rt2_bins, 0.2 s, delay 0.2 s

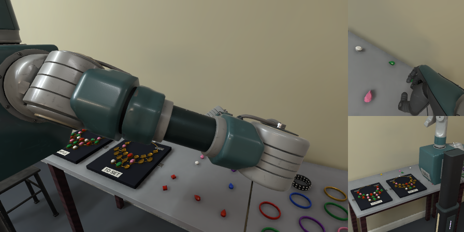R 573 -313 39, 0 -3 -100, 98 -21 1, 16, tips 17 25 106, 17 69 108, 6 44 74, -10 41 66, -22 39 60. Base. Camera -107 -435 491, 82 43 -39, 45 -89 -3

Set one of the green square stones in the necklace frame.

0 142 105 120 130 127 104 213 128 128 128 128 128 128 128 128 128 128 128 128 128 128 128 128 128 128
